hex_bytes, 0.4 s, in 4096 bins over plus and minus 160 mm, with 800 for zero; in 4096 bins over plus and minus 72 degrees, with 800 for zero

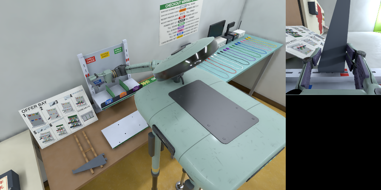R -385 672 908, -81 0 -59, 0 -100 1, 61. Base. Camera 983, -3 66 75, 100 5 0

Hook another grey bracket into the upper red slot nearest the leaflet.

8027E67F480080080062E800800800
